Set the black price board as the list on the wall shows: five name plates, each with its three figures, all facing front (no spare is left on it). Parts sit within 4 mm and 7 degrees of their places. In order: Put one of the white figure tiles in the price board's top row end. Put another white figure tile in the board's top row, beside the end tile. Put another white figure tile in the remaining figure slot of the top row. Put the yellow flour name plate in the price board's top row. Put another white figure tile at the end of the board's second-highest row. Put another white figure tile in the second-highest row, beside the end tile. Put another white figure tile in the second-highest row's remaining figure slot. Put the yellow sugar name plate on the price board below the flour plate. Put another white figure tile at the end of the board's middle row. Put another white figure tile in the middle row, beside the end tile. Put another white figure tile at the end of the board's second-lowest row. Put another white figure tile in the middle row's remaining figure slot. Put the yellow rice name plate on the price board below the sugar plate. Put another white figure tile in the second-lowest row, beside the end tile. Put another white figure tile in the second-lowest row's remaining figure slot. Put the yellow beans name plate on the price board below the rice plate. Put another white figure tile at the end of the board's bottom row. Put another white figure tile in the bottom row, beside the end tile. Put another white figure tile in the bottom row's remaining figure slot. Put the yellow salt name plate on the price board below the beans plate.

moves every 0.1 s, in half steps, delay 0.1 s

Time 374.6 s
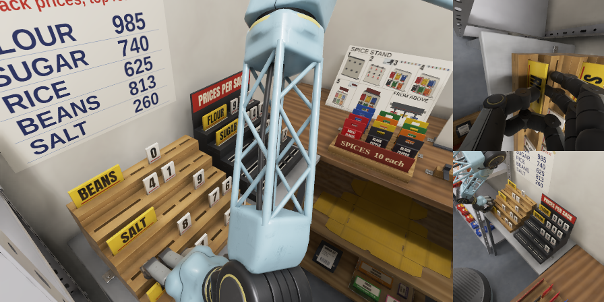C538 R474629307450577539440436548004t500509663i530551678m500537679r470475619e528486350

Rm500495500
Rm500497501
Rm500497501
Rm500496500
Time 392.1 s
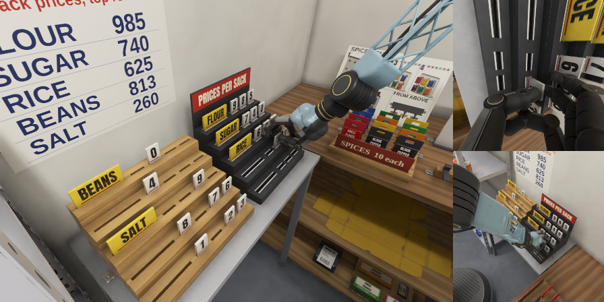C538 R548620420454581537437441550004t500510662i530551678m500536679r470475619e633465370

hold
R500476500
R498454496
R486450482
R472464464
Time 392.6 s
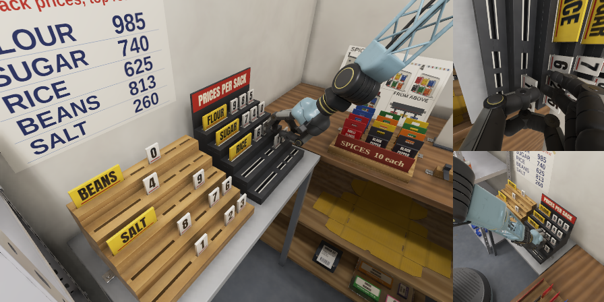C538 R546612418454581537437441550004t500509662i530551678m500537679r470475619e632458366

R452482441
R439494422e438478498
R430500414e433486502
R431502412e432494503
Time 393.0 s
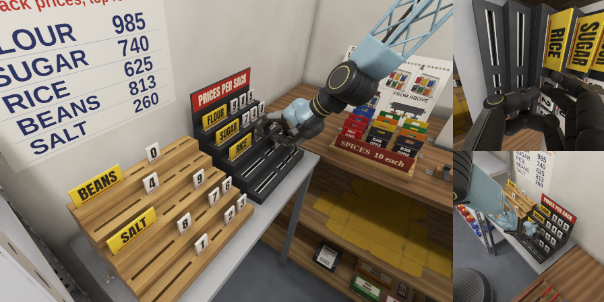C538 R533611402454581537437441550004t500509662i530551678m500537679r470475619e620453365

R432504412502498501500
R432504412
R431504412500500503500
R431504412502500504500e431512505
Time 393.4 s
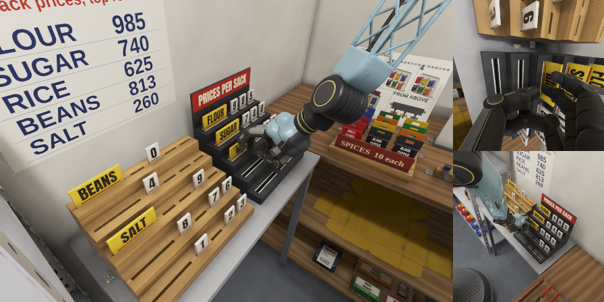C538 R518611383452580537437440549004t500509662i530551678m500537679r470475619e605453366

R431504412e430518506
R433504413502500504500
R430504414
R431506412502500504500e414522497
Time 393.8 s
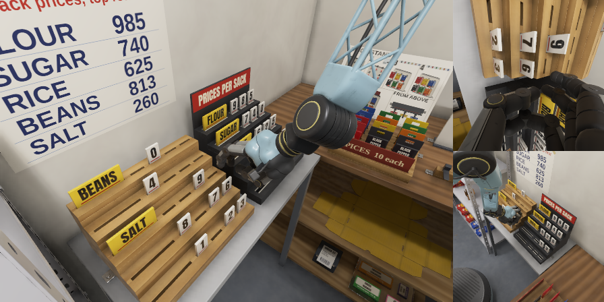C538 R506612367451578538439438549004t500509662i530551678m500537679r470475619e589457367

R432504412e415526493
R431504412e413526489
R432502412502500501500e408524485
R433504413e407524479
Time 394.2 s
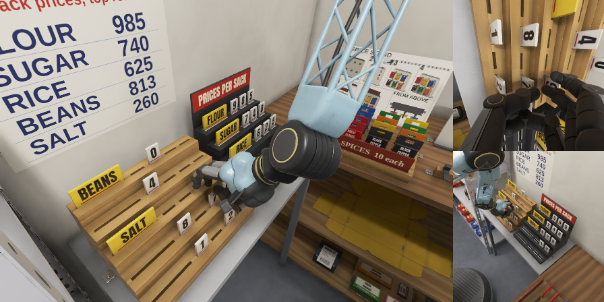C538 R491613348450577539440436548004t500509662i530551678m500537679r470475619e570463364

R442504425e419520478
R454504439
R466504459
R480506474
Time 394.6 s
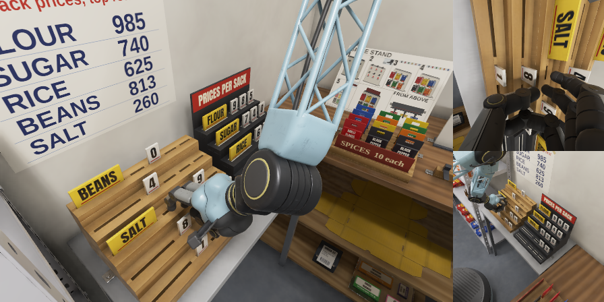C538 R480614335449577540440436548004t500509662i530551678m500537679r470475619e556466360

R490506487
hold
R500500500
hold
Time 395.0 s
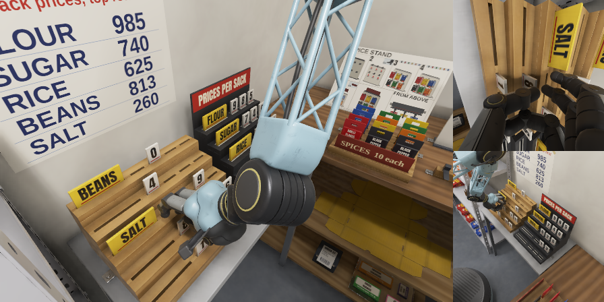C538 R479615333449577539440436548004t500509662i530551678m500537679r470475619e554467359

hold
R500510500
R500518500500498500500
R500522500
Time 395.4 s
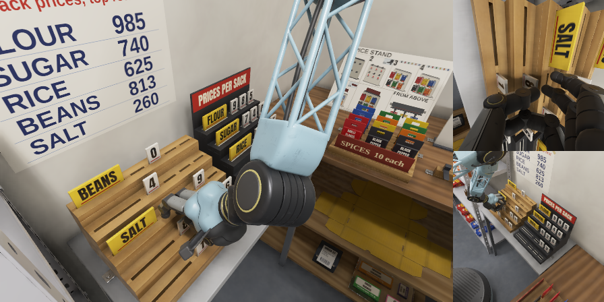C538 R479617333449577539440436547004t500509662i530551678m500537679r470475619e553469360

R500520500e497526510
R499518502
R496514505
hold
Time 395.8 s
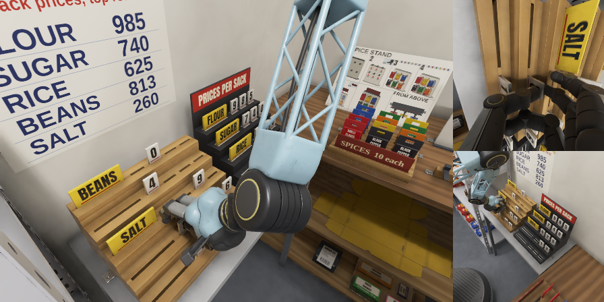C538 R479621334449577539440436547004t500509662i530551678m500537679r470475619e552473362

hold
R500500500
hold
Rm500495499
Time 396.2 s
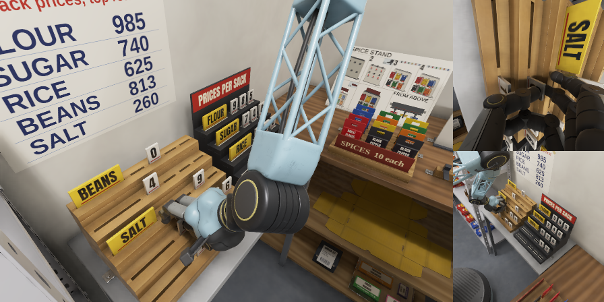C538 R479621334449577539440436547004t500509662i530551678m500536679r470475619e552474362

Rm500497501
Rm500497501
Rm500497501
Rm500496500
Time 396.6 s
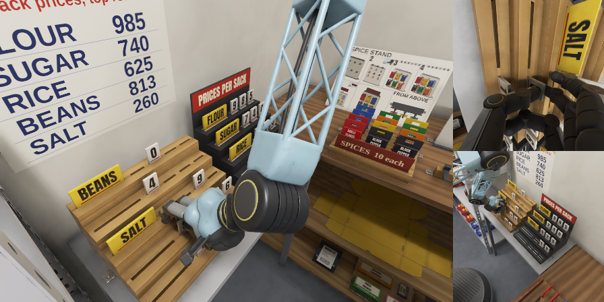C538 R479621334449577539440436547000t500509662i530551678m500532679r470475619e552474362

Rm500495500
Rm500495500
Rt500499502m500495499
Rm500495499
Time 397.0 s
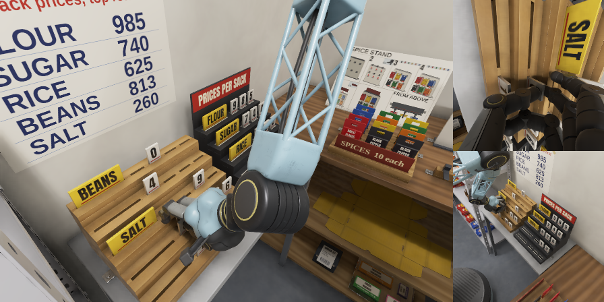C538 R479621334449577539440436547000t500509663i530551678m500530680r470475619e552474362

hold
hold
Rt500500501
hold
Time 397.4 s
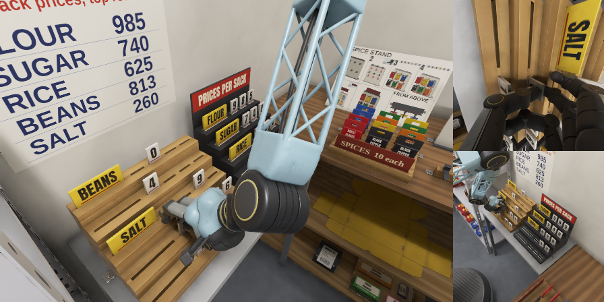C538 R479621334449577539440436547000t500509664i530551678m500530679r470475619e552473362

hold
R500484500
R501464498
R506444495e521444483
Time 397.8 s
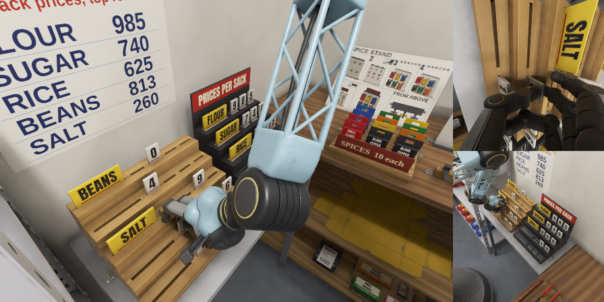C538 R479617334449577539440436547000t500508664i530551678m500530680r470475619e553470360

R516432495e533432480
R537430514e556422483
R556438538e579424490
R568464562e589448506
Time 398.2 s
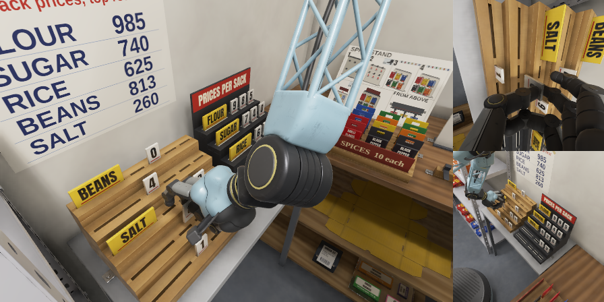C538 R488602338449577539440436547000t500508664i530551678m500529680r470475619e564454357

R570490579501500498500e586472516
R571504585504500495500e579486518
R573506586506502495500e573488513
R571508585506502495500e565490510
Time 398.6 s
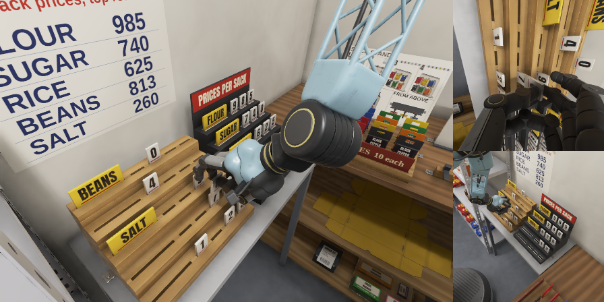C538 R501603354451577541438436546000t500508664i530551678m500529680r470475619e582449360

R571510585508502493500e558490507
R570508587507502490500e553488503
R571508585507502490500e552490502
R569506584509502492500e550492501
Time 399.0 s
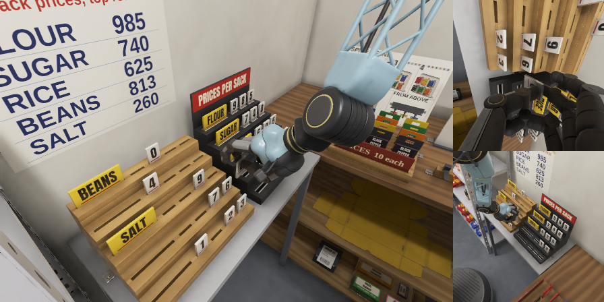C538 R516604372456577546435437543000t500508664i530551678m500529680r470475619e594447361

R569508584509502492500
R571508585508502493500
R570508586506500495500
R570510586504500495500e562506508
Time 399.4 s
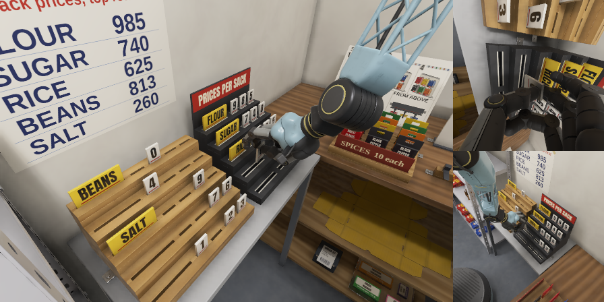C538 R531606391460577550432438540000t500508664i530551678m500529680r470475619e604447362

R565512583
R548520572
R526528558
R504530538
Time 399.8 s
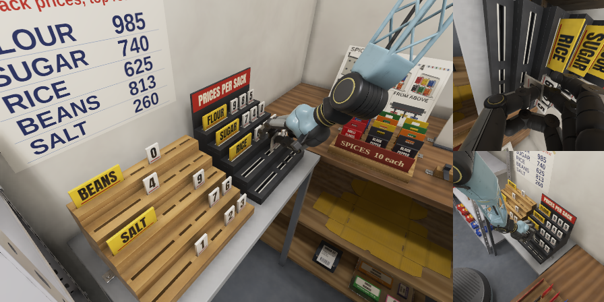C538 R542610406461577550432439540000t500508664i530551678m500529680r470475619e615451365

R492526517
R491514505
hold
hold
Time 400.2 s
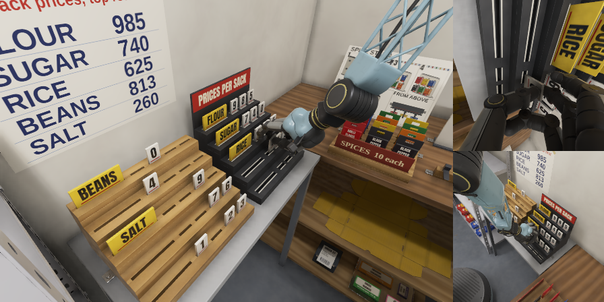C538 R541614409461577551432439540000t500508664i530551678m500529680r470475619e613455367

hold
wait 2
R497504500500500497500
R493506502
R490508503500502497500
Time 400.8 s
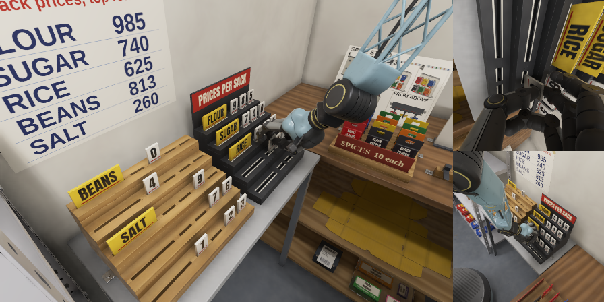C538 R540615409462578550431440540000t500508664i530551678m500529680r470475619e611455367

R493508502
R496508499
R500506497
R499504494
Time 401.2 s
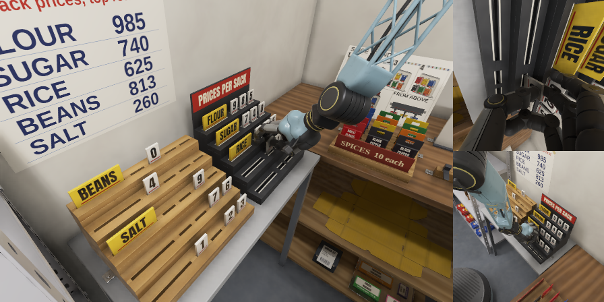C538 R539617409463578551431440541000t500508664i530551678m500529680r470475619e609456368

R498504496
R498504499495498504500
R504504505488498509500
R508506509486500512500
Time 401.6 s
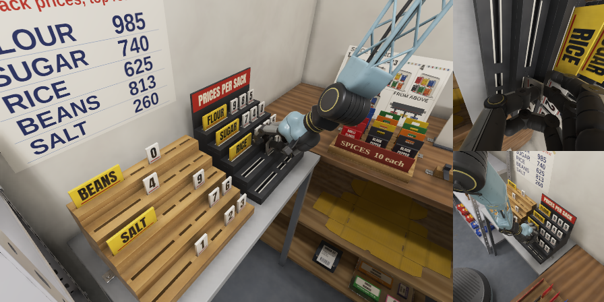C538 R539618409460579546433440543000t500508664i530551678m500529680r470475619e613457368

R505508509485498513500
R504508508486498512500
R505508506488498509500
R502510504492500507500
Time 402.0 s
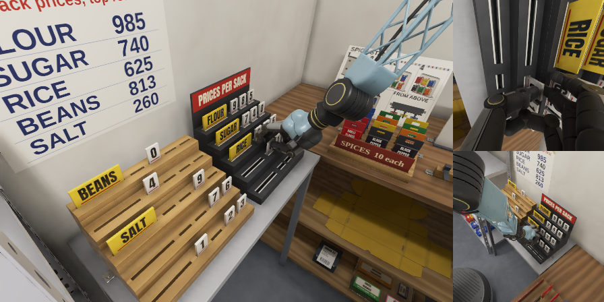C538 R540619410454580539436440548000t500508664i530551678m500529680r470475619e624462370

R499508502
hold
hold
Rt500501498m500504500
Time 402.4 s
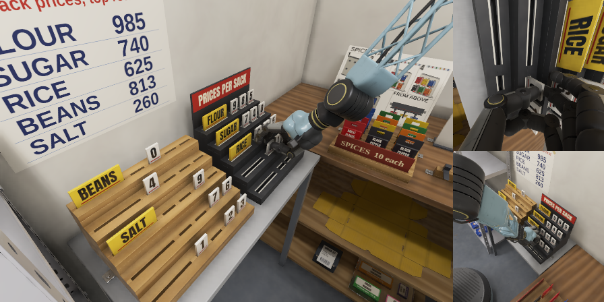C538 R540620411453580538437439549000t500508664i530551678m500529680r470475619e627464370

Rt500501497
Rm500504500
Rt500500498m500504500
Rt500500499
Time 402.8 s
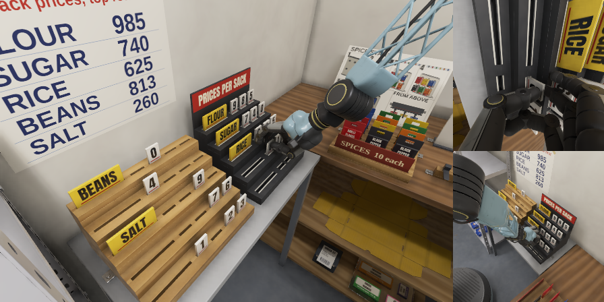C538 R540620411453580538437439549002t500510661i530551678m500535680r470475619e627464371

Rt500500501m500503499
hold
hold
Rm500500499
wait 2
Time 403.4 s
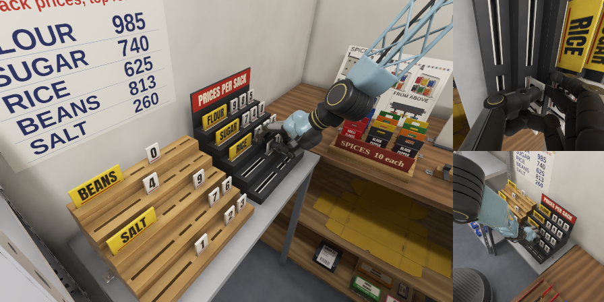C538 R540620411453580538437439549004t500509663i530551678m500536678r470475619e627464371

R500476500e510482490
R498452499e509460479
R490440493e494446472
R475444480e475446473
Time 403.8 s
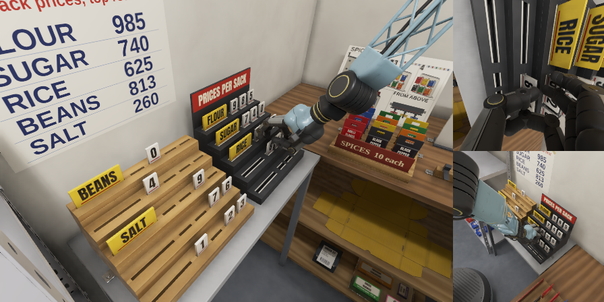C538 R539612410453579538438439549004t500509663i530551678m500536678r470475619e627458367

R447454467e449452478
R425464450e425458483
R411474442e411466484
R409478438e408472485
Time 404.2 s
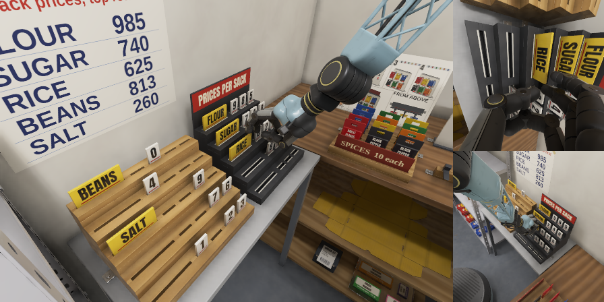C538 R523604399453580538437439549004t500509663i530551678m500536678r470475619e613449363

R411480439e409476483
R411482439e411478482
R411482439500498503500e413482479
R411482439e414484474
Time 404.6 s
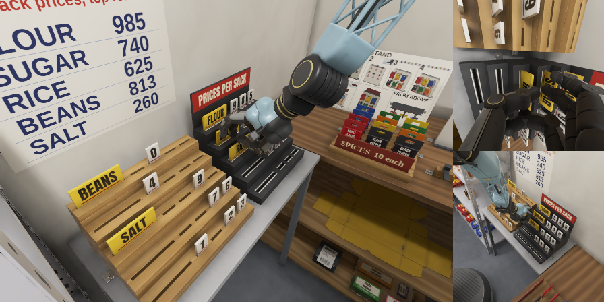C538 R506600388452579538438439549004t500509663i530551678m500536678r470475619e594444359

R411482439e415486473
R410482440502500501500e416488471
R410480440e419490468
R411482439500500503500
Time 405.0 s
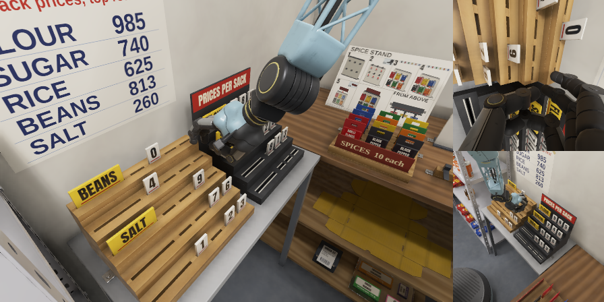C538 R484596373451578539438438548004t500509663i530551678m500536678r470475619e577441353

R411482439
R411482439
R409482438502500501500
R412482437e432498458
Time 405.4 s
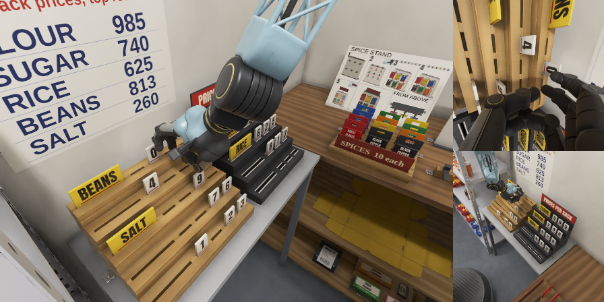C538 R467593362450578539439437548004t500509663i530551678m500536678r470475619e560439343

R411480439502500501500e436500458
R411480442e435498453
R411482439e435498447
R414484439e437500447
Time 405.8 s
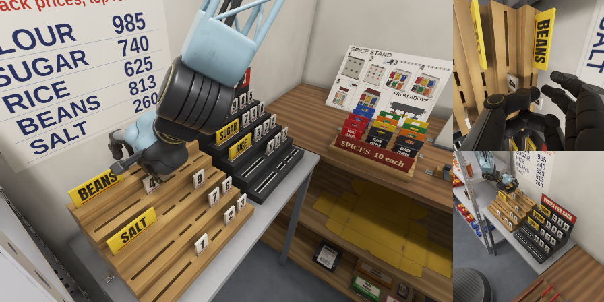C538 R446589347450577539439436548004t500509663i530551678m500536678r470475619e546439333

R423486446
R438492460
R461506475
R481516488
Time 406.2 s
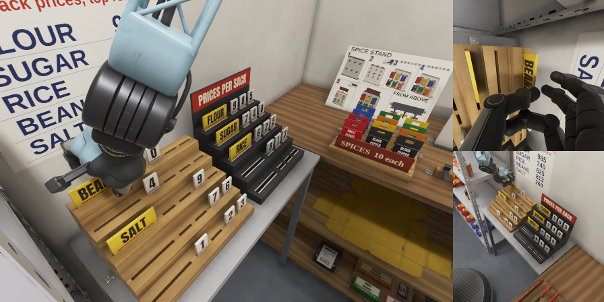C538 R435588340450577539439436548004t500509663i530551678m500536678r470475619e536440325

R495514496
hold
hold
hold
